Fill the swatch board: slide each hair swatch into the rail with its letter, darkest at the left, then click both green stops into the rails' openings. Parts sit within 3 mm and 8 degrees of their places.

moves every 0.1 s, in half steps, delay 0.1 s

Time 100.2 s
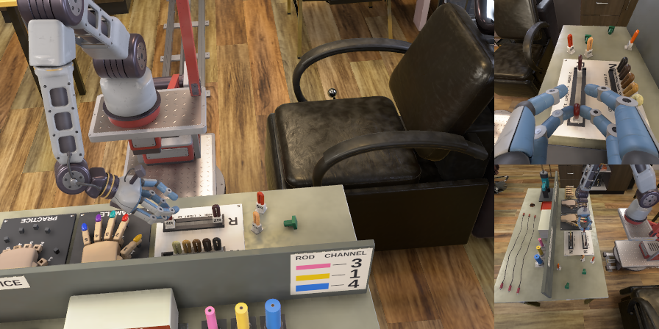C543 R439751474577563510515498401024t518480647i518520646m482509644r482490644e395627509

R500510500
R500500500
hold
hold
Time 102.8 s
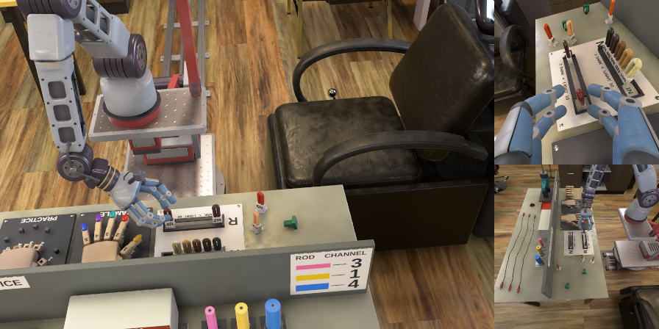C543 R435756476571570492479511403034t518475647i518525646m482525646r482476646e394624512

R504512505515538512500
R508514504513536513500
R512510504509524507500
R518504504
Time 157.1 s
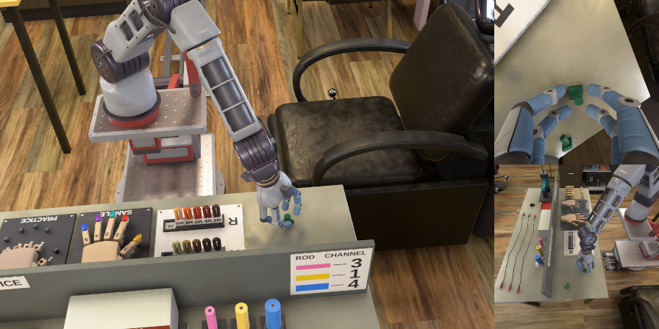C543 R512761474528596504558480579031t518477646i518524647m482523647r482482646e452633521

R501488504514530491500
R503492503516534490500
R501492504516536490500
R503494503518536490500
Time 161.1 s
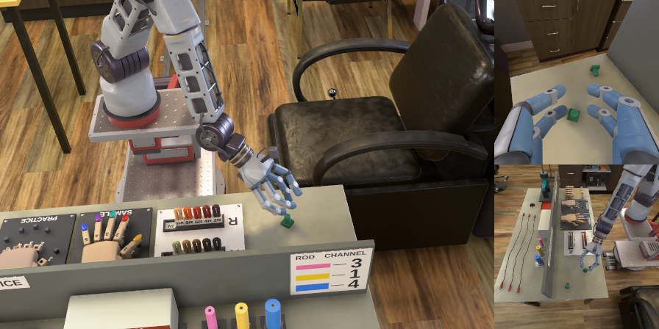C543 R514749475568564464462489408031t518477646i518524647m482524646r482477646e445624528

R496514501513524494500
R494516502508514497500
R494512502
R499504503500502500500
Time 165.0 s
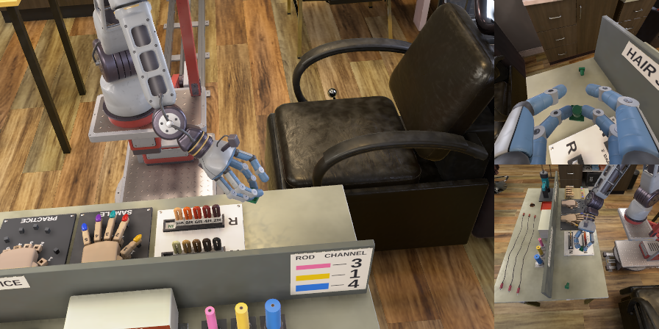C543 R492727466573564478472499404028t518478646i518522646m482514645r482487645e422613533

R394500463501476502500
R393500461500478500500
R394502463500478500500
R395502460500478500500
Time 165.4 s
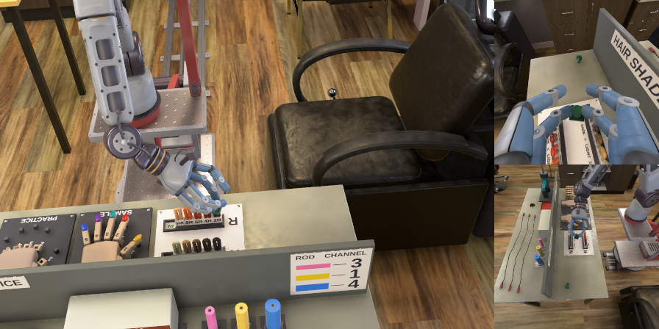C543 R470727458576565490487499401028t518478646i518522646m482514645r482487645e411615525

R396506462500478500500
R403522464500480500500
R416544470500480500500
R442574478500480500500
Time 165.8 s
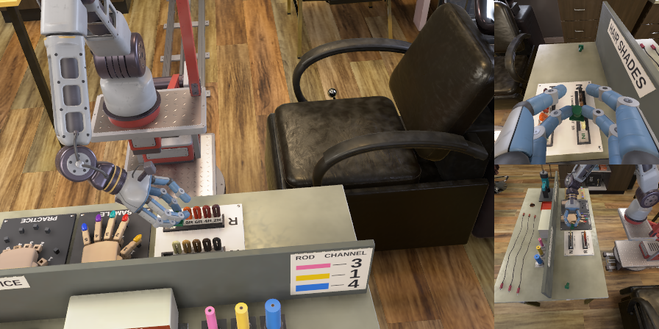C543 R448729451576565501502499400028t518478646i518522646m482514645r482487645e401621516

R466594486498482501500
R487596494498488501500
R496582499500494500500
R500560500
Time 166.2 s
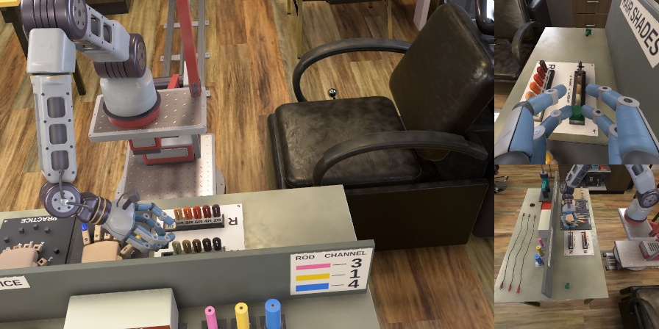C543 R440746448576565510515499401028t518478646i518522646m482514645r482487645e396633502

R503540501
R503520501
hold
hold
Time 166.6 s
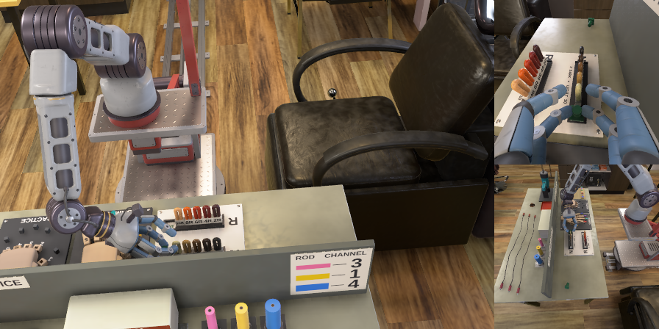C543 R440755448576565511516499401028t518478646i518522646m482514645r482487645e396639497

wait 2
R504502499
R506506498
R504510499500502500500
R500512500
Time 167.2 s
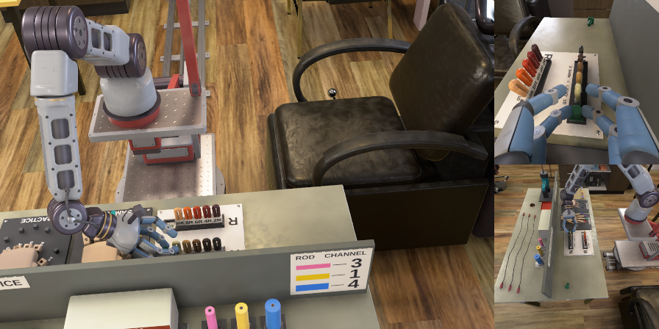C543 R441756448575565511515499401028t518478646i518522646m482514645r482487645e397639497

R500512500
R500510500
R500500500
hold
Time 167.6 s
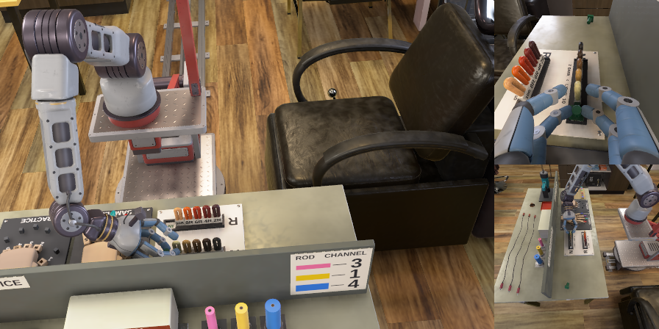C543 R441758448575565510515499401028t518478646i518522646m482513645r482487645e397640496

hold
hold
hold
hold
R500506500
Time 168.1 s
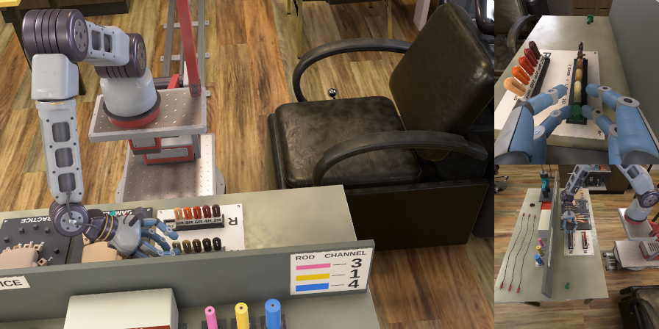C543 R441758448576565510515499401028t518478646i518522646m482513645r482487645e397640496

R500512500
R500514500
R500514500
R500516500
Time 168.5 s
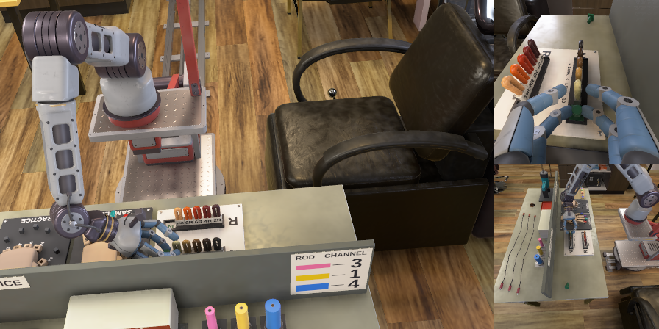C543 R441759448576565510515499401028t518478646i518522646m482513644r482487645e397641495

R500518500
R500518500
R500520500
hold
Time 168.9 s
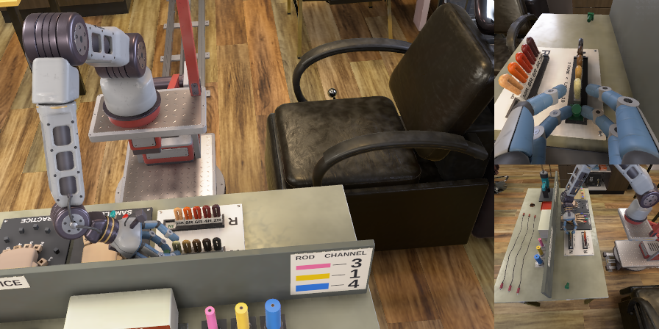C543 R441760448576565510515499401028t518478646i518522646m482513644r482486644e397642495

hold
hold
R500510500
R500504500
R500502500
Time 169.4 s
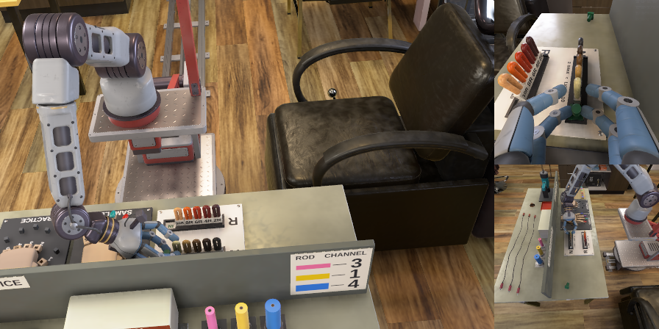C543 R441760448575565510515499401028t518478646i518522646m482513644r482486644e397642495

R500500500
R500500500
R500500500
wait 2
R500498500
R500496500
hold
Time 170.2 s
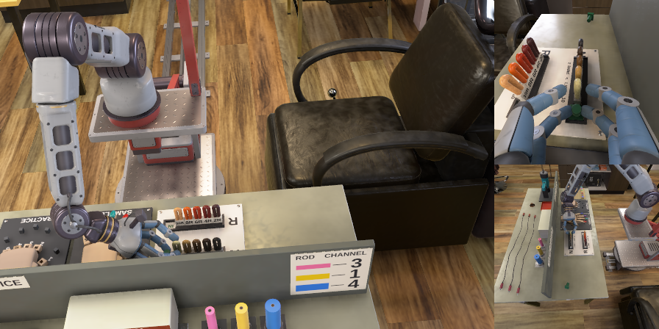C543 R441760448575565510514499401028t518478646i518522646m482513644r482486645e397641495

hold
Rm500494498r500506498
Rm500499500r500501500
Rt500499500i500501500m500501500r500499500
hold
Rt500498500i500502500m500501499r500499499
Rt500498500i500502500m500501500
Rm500502500r500499500
Rt500501500m500501500r500499500
R500490500t500501500
R500472500m500505501r500495501
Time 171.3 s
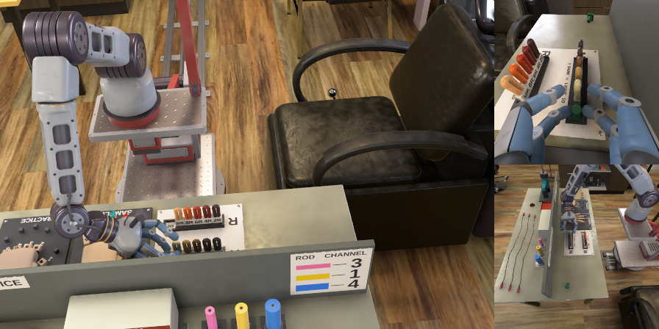C543 R441759448576565510515499401033t518476646i518524647m482516645r482484645e397641495

R506448500m500506501r500494501
R522426501499502498500m500506501r500494501
R545428501501506496500m500504501r500496501
R572448500501510491500m500503501
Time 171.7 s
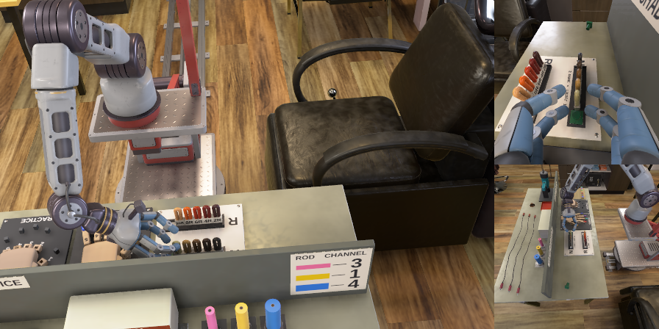C543 R442750448576564510514499401032t518477646i518524647m482521646r482479646e398635500

R595476499502512489500
R606496501502514489500
R610508500502514487500r500499500
R610512500500514487500
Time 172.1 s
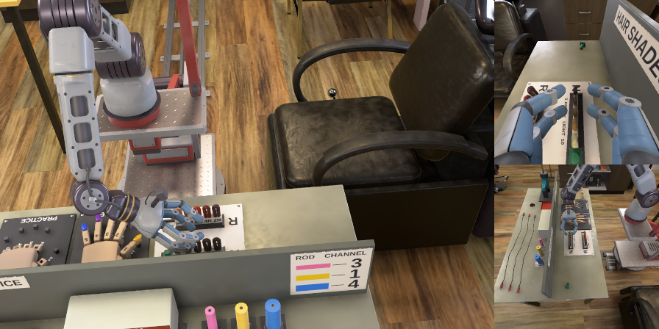C543 R460743448580559504506499400032t518476646i518524647m482524646r482477646e406631504

R611512502500514487500
R611510502500514487500
R610512500500516487500
R610512500498516488500
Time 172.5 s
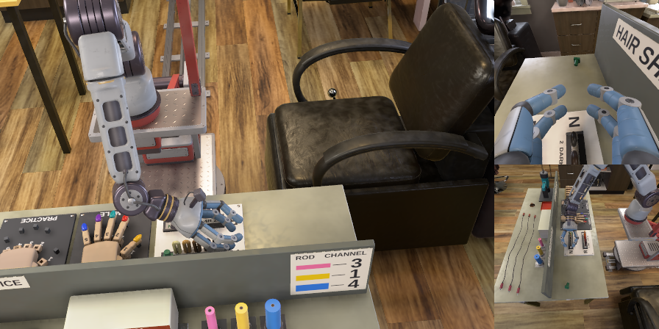C543 R483745448585552497497500400032t518476646i518524647m482524647r482476647e418634503

R611512502498514488500
R611512502498514488500
R610512500498514488500
R611514502498514488500
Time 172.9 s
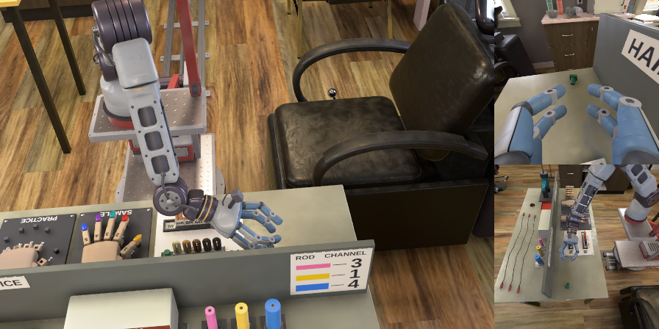C543 R506747448589545488487500401032t518476646i518524647m482524647r482476647e432639503

R602516501499512490500
R589518501499510492500
R570514499
R549514502
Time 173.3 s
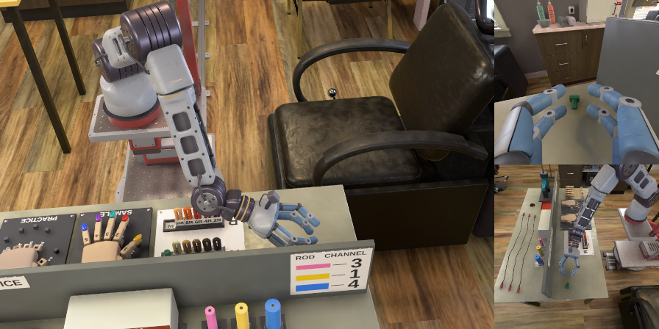C543 R526750448590538480479500402032t518476646i518524647m482524647r482476647e445645504

R528506501
hold
hold
hold
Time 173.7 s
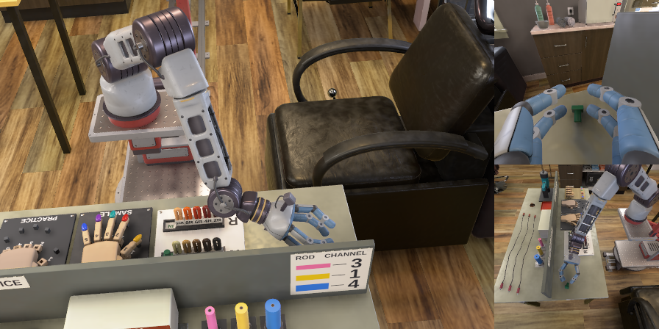C543 R534752448590538480478500402032t518476646i518524647m482524647r482476647e449648504

hold
R506514498t500501500i500498500m500498500r500502500
R513530495t500502499i500496499m500497499r500504499
R517544494500502500500t500506498i500491497m500491497r500509497
R513546495t500501500i500499500m500499500r500501500
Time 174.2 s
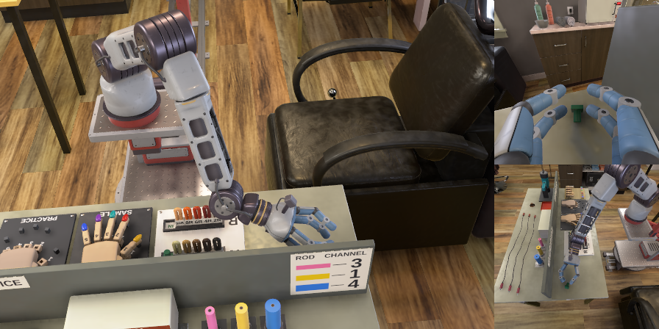C543 R535754447590538480478500402030t518477646i518523646m482522646r482477646e451651503

R509542497t500503500i500496499m500495499r500504499
R504534499t500498502i500503502m500504502r500496502
R502518499t500498501
R500506500i500503501
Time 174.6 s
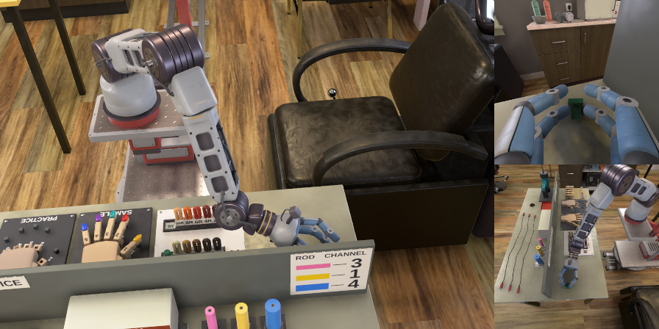C543 R537763447590538479477500403023t518480646i518519645m482518645r482481645e454658501

Rt500499500
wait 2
R500502500
R501504502
R501506502
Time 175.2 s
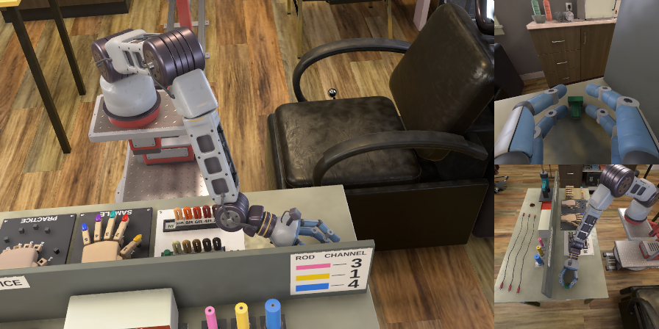C543 R537763447590538479477500403028t518478647i518522646m482522647r482478647e454658500

R501508502
R500508500
R500500500
hold
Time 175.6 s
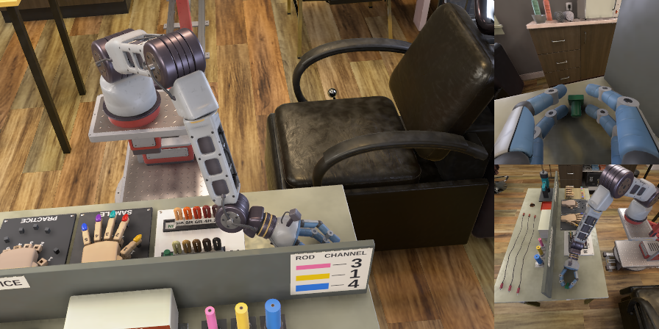C543 R537764447590537479477500403028t518478647i518522646m482522647r482478647e454659500

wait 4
Rm500501500r500501500
Rr500511498
Rm500492500r500512497
Rm500489498r500512496
